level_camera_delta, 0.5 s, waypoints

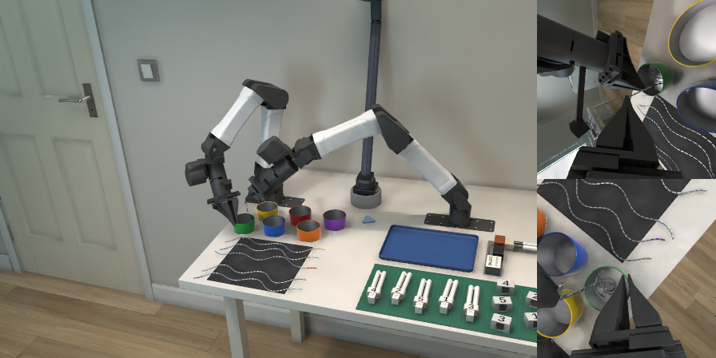R -182 892 1563, 19 88 -44, -89 -3 -46, 6. L -132 815 1577, -78 62 10, 57 76 -31, 0. Camera 933, -4 43 90, 100 9 0

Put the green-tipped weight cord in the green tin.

R500500500500500500499 L491559502493502482500
